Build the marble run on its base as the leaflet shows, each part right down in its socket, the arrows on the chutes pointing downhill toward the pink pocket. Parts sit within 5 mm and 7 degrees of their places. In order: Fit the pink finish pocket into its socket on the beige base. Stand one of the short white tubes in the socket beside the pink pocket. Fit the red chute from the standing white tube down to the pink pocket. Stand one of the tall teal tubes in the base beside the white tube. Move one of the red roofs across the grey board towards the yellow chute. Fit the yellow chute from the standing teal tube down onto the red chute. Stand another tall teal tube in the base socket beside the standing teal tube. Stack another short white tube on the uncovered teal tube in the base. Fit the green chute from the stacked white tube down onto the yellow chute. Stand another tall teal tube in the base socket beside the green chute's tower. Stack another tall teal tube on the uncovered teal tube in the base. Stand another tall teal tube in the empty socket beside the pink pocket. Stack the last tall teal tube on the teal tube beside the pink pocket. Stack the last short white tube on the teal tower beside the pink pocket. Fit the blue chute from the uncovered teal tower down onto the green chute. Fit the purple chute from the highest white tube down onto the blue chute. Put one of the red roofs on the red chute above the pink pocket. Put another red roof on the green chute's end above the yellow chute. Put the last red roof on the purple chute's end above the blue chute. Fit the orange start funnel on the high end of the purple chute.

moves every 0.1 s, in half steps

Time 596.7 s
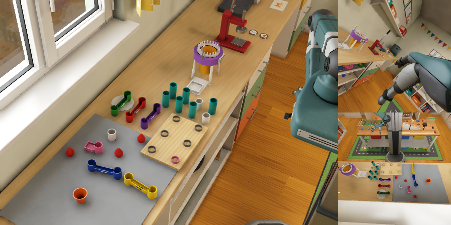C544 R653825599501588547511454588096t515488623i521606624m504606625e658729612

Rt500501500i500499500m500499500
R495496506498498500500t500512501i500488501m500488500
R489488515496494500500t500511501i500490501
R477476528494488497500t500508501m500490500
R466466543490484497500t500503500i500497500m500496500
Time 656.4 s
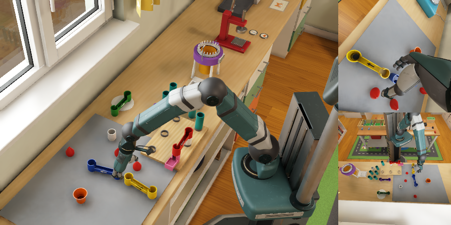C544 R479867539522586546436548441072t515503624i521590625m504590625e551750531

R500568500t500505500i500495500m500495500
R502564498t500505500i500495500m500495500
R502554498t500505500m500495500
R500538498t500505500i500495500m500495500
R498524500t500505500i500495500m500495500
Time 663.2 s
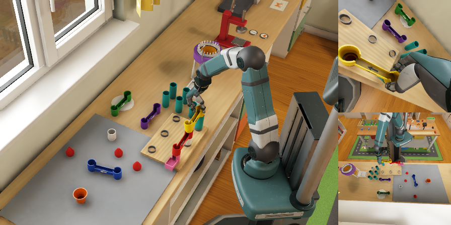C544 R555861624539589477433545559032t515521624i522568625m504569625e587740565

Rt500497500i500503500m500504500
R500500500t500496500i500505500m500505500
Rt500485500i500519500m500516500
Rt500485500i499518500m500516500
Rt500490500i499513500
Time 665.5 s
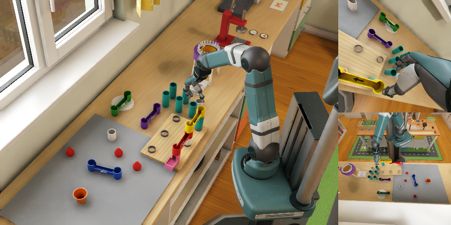C544 R549849633528594482437532571066t515506625i521588625m504588626e589738560

R454530568520522522500
R454534566520522522500
R456534566520522524500
R460530561518518522500
R465524551516516520500
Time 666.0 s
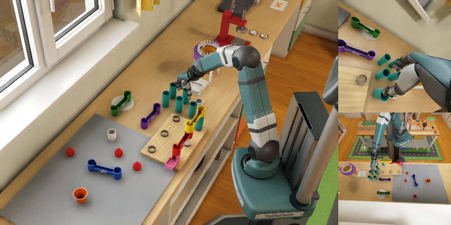C544 R538856649509599494447510584066t515506625i521588625m504588626e584744570

R474518538513512515500
R482512524509508511500
R491506513
R495504506502502502500
hold
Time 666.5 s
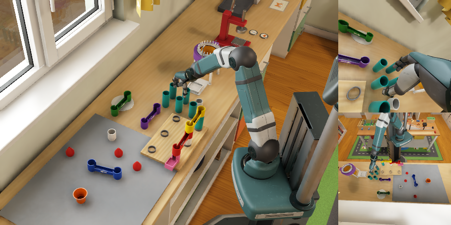C544 R533859655500600500452500588066t515506625i521588625m504588626e582748574

hold
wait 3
R500514500t501504500i500495500m500495500
R500530500
R500548500i500495500m500495500
R500556500t500503500i500495500m500495500
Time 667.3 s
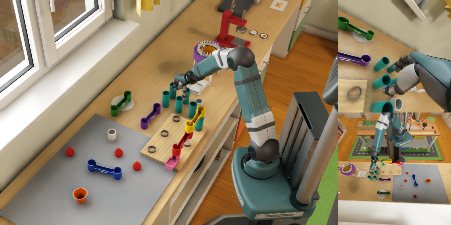C544 R533865655500600500452500588058t515510625i521583625m504583626e580750577

R500552500t500503500i500495500m500495500
R500542500t500503500i500495500m500494500
R500530500t500504500i500495500m500494500
R500520500t500504500i500495500m500494500
Rt500504500i500495500m500494500
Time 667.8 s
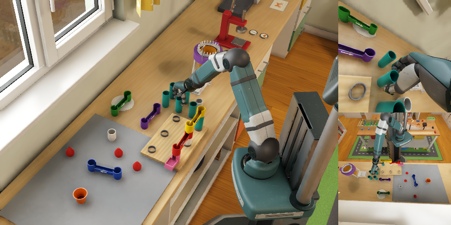C544 R533875655500600500452500588047t515513625i521576625m504576626e578755582

R500502500t500504500i500495500m500494500
Rt500505500i500495500m500494500
Rt500505500i500495500m500494500
Rt500505500i500495500m500494500
Rt499501500i500495500m500499500
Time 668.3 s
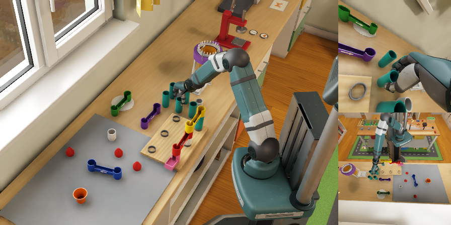C544 R533875655500600500452500588033t516519625i521568625m504567626e577755582

Ri500495500
Rt500506498i500498499m500497498
R500498500t501515497i500494498m500494498
R500490500t502518497i500493498m500493498
R500478498t501516497i500492498
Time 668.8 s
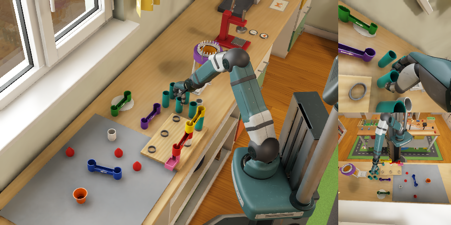C544 R533875655500600500452500588031t515521624i521567625m504567626e578755581

R499464490
R498452478500500502500t501514497i499491497
R493448461498498502500
R491450445
R489464439496496502500
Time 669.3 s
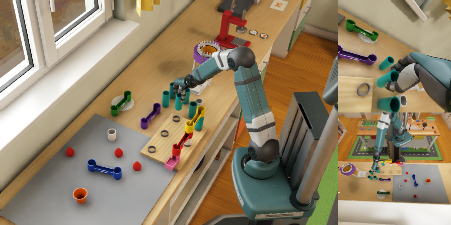C544 R532864649499600499451500587030t516521624i521566625m504566626e581747572

R489478441496498502500t501516497
R490492455496498502500t501517496m501493497
R493500469
R495502484
R497502492
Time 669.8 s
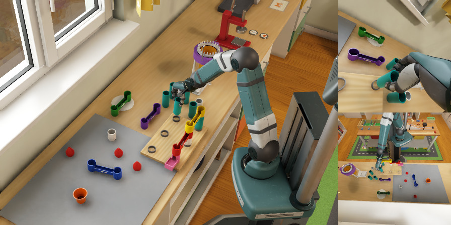C544 R530861638498600497450502586030t516521624i521566625m504566626e582743566

R498502496
hold
R500500500500500500500
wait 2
R498514502498496496500
R498530504499494494500
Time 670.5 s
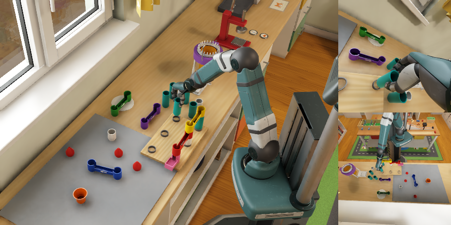C544 R530862637499600496449503586030t516521624i521566625m504567626e581743567

R498534504498496496500
R498528502
R500520498
R500518498
R500516500
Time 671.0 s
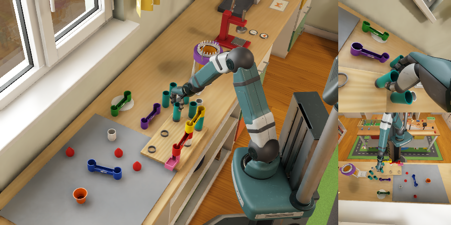C544 R530869637501600495447504585030t516521624i521566625m504567626e578747571

R500514500
R500510500
hold
Rt501518496i500489497m500492497
Rt501520495i500488497m500491497
Rt501515497i500491498m500493498
R500502500t500505499i499497499m500498499
R500500500t500499500i499501500m500501500
Rt500497500i499504500m500503500
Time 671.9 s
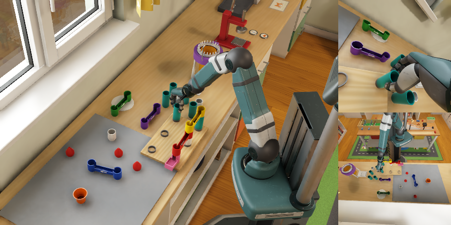C544 R530870637501600495447504585033t516519624i521567625m504567625e578748572

R500496498t500495500i500505500m500505500
R500486498t500484500i500519500m500519500
R500474498t500486500i500518500m500519500
R495458491t500491500
R486444481500498502500i500505500
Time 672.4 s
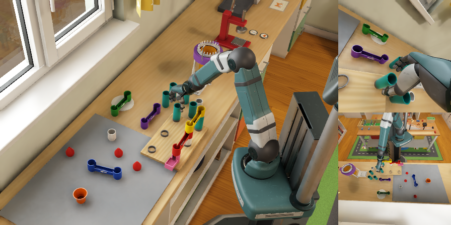C544 R529864636500600495447504585066t516505624i521587625m504587626e580745569

R471442461500494504500m500501500
R457448444500492504500t500501500
R448456431497492506500
R444462427497490506500
R443468425497490506500
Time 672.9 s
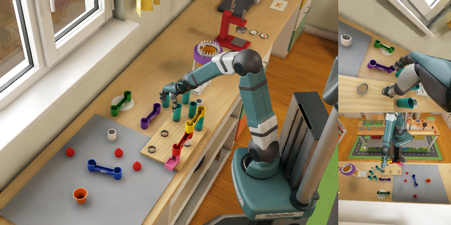C544 R519852622496600495441502581066t516506624i521587625m504588626e582738556

R441472424497490506500
R441478420495490508500
R441482422495488506500
R446486429497488506500
R453490440497492506500
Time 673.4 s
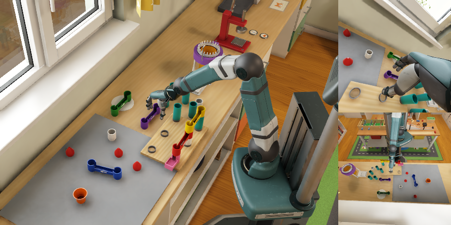C544 R503846602491599491433501574066t516506624i521587625m504588626e582735548

R466494455498494504500
R477498468498496502500
R486500483
hold
hold
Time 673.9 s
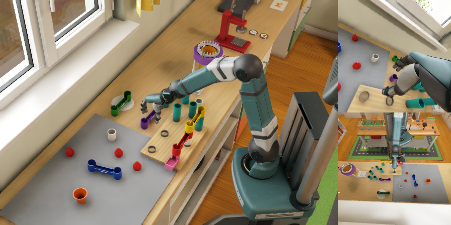C544 R499846596490599489431501572066t516506624i521587625m504588626e581735546

R500500498500500500500
B499500499
B492500491
B478500476
R504498502 B463501458
B451503444
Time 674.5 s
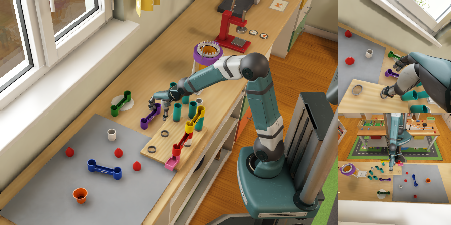C544 R512846604490599490435501576066t516506624i521587625m504588626e590735549

B443503436
R500500500 B441503436
B444503438
B451503444
B462502458
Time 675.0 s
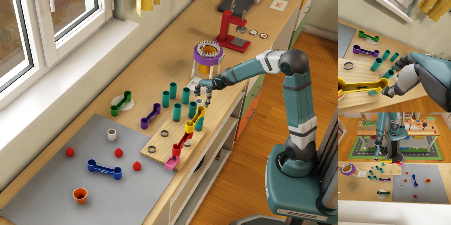C544 R561846628487599493454501589066t516506624i521587625m504588626e624735556

B477501476
R496502500 B494501490
R494502499 B510500488
R498502500 B524500472
R500502502 B535499453
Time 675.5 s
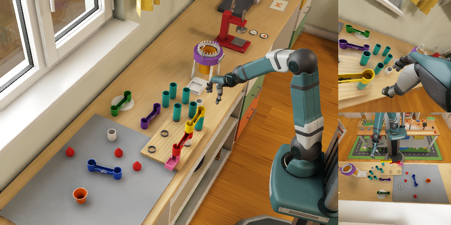C544 R570846632487599494460500592066t516506624i521587625m504588626e628735558

R500502504 B544498439
B550497431
R500500502 B553497429
B551497433
R502500500 B545498440
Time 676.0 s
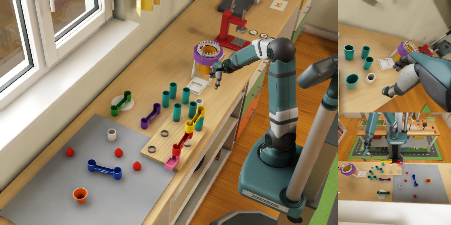C544 R574846662486599497484501599066t516506624i521587625m504588626e612735574

B536498452
B524499467
R500498498 B511499484
hold
hold
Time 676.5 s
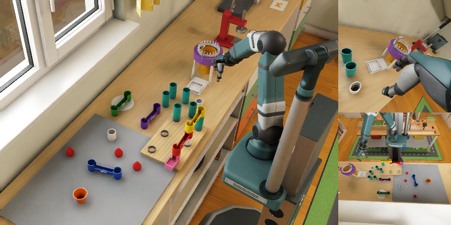C544 R578846673486599498494501600066t516506624i521587625m504588626e607735582

hold
hold
hold
hold
R492508495 B500500500
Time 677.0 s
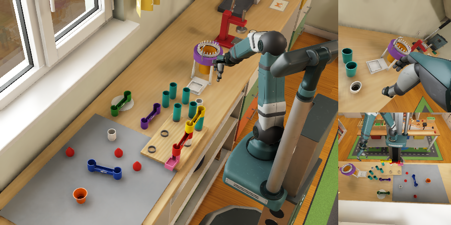C544 R578846673486599498494501600066t516506624i521587625m504588626e607735582

R485520493500498502500
R473534486500496502500
R462546480500494502500
R450558473500492504500
R446564471502490504500
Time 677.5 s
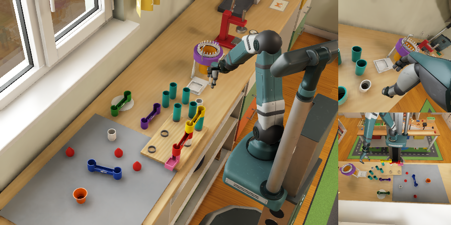C544 R571854670484599498491501600066t516506624i521587625m504588626e603738587

R448562471502490504500
R452554476500492504500
R464540481
R475526488500496502500
R487514493
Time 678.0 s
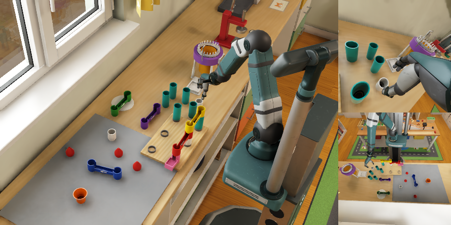C544 R560868664481598497484500599066t516506624i521587625m504588626e597743594

R492506495
R496502498
hold
hold
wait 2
R500514500t500505500i500495500m500495500
